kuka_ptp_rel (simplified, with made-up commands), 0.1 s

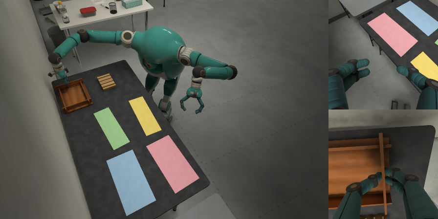R joints 97 90 -62 73 -84 92 -45, 550 -509 56, -4 -2 -100, -60 -80 4, 0, tips 0 -8 144, 12 8 146, -12 8 146. L joints 21 95 38 122 -101 88 -41, 498 422 189, 57 12 -82, 20 -98 0, 56, tips 0 37 134, 12 -36 136, -12 -36 136. Torso joints 316. Base. Camera 1263 549 1136, -58 -23 -78, -41 91 4

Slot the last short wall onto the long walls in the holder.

R: PTP_REL {A1 -0.42, A2 -0.06, A3 -0.08, A4 0.07, A5 0.01, A6 -0.51, A7 0.01}
